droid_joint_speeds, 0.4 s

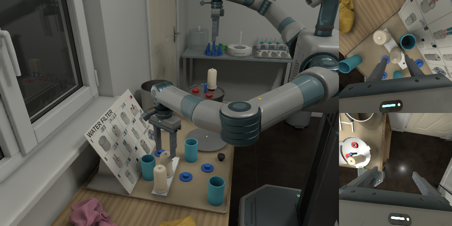R joints 130 66 -108 98 -71 106 -147, 525 -470 405, 0 0 -100, 0 -100 0, 128. L joints 87 55 -92 97 -92 86 -74, 617 366 137, 0 0 -100, 90 -45 0, 66. Torso joints 702. Base. Camera 362 1202 790, 24 -84 -48, -97 -25 -3

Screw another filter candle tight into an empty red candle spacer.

[0.00, 0.00, 0.00, 0.00, 0.00, 0.00, 0.00, 0.00, -0.10, -0.02, -0.02, -0.03, -0.07, -0.09, 0.00, 0.49, 0.000, 0.000, 0.000, 0.000]
